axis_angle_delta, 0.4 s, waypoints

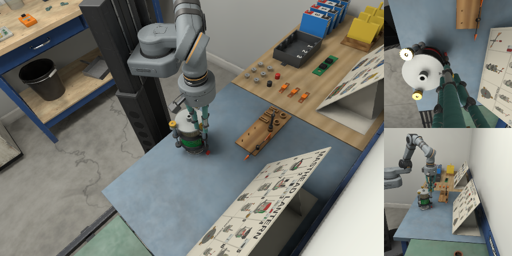R 340 -358 1020, 0 0 -100, 98 19 0, 23. Base. Camera 512 -845 1667, -25 57 -78, 96 25 -12

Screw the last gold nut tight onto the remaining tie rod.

position: 0.0 0.0 0.0; rotation: 0.01 0.02 1.00 30.3; gripper: 3.4
base: 0.0 0.0 0.0
